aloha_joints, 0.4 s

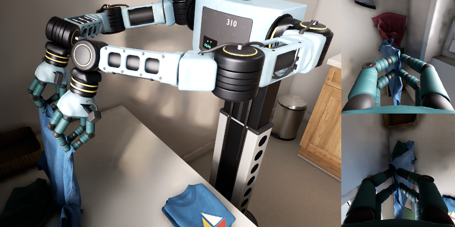R joints 77 39 -72 87 -119 81 46, 627 -194 347, 42 -1 -91, -91 0 -42, 0, tips 19 -11 130, 19 5 127, -19 6 128, -19 -7 129. L joints 91 8 -92 66 -110 76 61, 628 1 346, 42 0 -91, 91 0 42, 0, tips 20 9 128, 19 -7 128, -19 -9 129, -19 7 128. Torso joints 841. Base. Camera 728 520 759, -51 -65 -56, -79 61 3
[1.591, 0.135, -1.604, 1.149, -1.920, 1.326, 1.066, 0.00, 0.020, 0.009, 0.128, 0.019, -0.007, 0.128, -0.019, -0.009, 0.129, -0.019, 0.007, 0.128, 1.348, 0.676, -1.259, 1.510, -2.074, 1.420, 0.796, 0.00, 0.019, -0.011, 0.130, 0.019, 0.005, 0.127, -0.019, 0.006, 0.128, -0.019, -0.007, 0.129, 0.841, 0.000, 0.000, 0.000]

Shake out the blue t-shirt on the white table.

[1.577, 0.254, -1.627, 1.466, -1.954, 1.376, 1.263, 0.00, 0.019, -0.008, 0.120, 0.019, 0.018, 0.112, -0.019, 0.018, 0.112, -0.019, -0.019, 0.111, 1.282, 0.815, -1.261, 1.783, -2.075, 1.457, 0.928, 0.00, 0.019, 0.009, 0.119, 0.019, -0.018, 0.112, -0.019, -0.020, 0.111, -0.019, 0.019, 0.111, 0.841, 0.000, 0.000, 0.000]
